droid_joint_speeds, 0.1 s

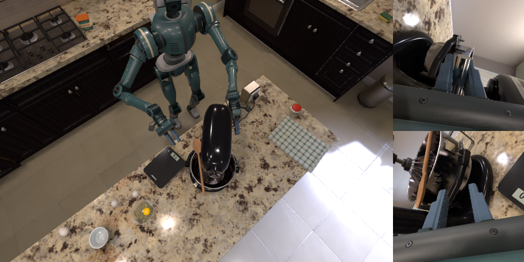R joints 36 55 -27 99 -140 43 67, 637 -361 1105, 92 10 -38, -18 -76 -63, 31. L joints 73 -1 -62 41 -143 23 109, 777 -51 1112, 85 -45 -29, 23 -18 96, 16. Torso joints 465. Camera 1003 -461 2080, -34 21 -92, 54 84 0

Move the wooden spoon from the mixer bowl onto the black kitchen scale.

[1.06, -0.61, -0.36, -0.90, 0.11, 0.72, -0.51, 0.72, 0.00, 0.00, 0.00, -0.01, 0.00, 0.00, 0.00, 0.92, 0.000]
